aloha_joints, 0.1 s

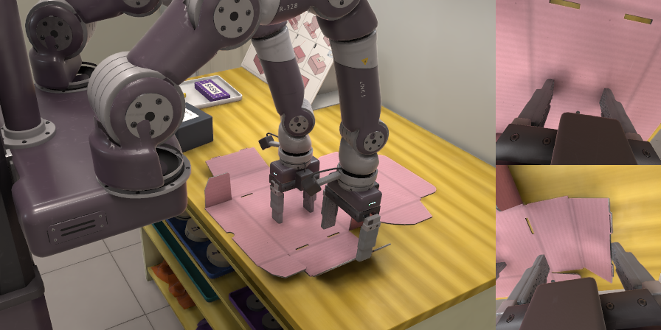R joints 2 48 25 94 9 16 -12, 429 -196 69, -3 4 -100, 2 -100 -4, 94. L joints -28 65 18 79 0 19 -62, 436 -10 15, 0 0 -100, -100 -1 0, 70. Torso joints 785. Base. Camera -152 -862 737, 42 75 -51, 87 -49 -1
[-0.486, 1.129, 0.306, 1.382, 0.004, 0.325, -1.080, 0.74, 0.041, 0.842, 0.431, 1.634, 0.155, 0.274, -0.212, 1.00, 0.785, 0.000, 0.000, 0.000]

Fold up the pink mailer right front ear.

[-0.485, 1.150, 0.307, 1.367, 0.018, 0.318, -1.091, 0.74, 0.022, 0.824, 0.432, 1.640, 0.197, 0.291, -0.237, 1.00, 0.784, 0.000, 0.000, 0.000]
